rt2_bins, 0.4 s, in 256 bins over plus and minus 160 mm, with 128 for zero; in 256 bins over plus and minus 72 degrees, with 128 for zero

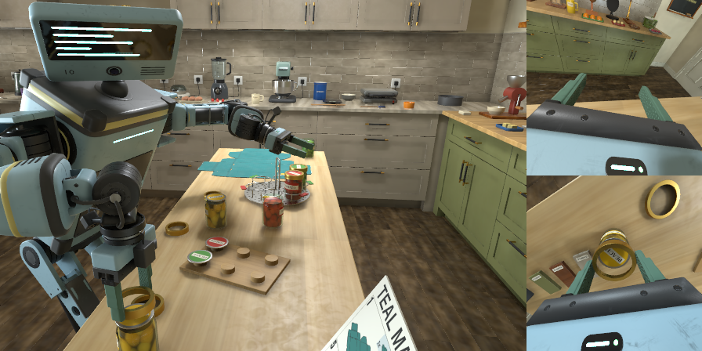R 463 -406 135, 0 1 -100, -8 100 1, 72. L 594 280 250, 96 1 -27, 1 -100 0, 94. Base. Camera 865 -842 553, -33 89 -32, 94 35 1

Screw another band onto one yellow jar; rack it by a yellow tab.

0 128 128 121 128 128 128 122 128 128 128 128 128 128 36 128 128 128
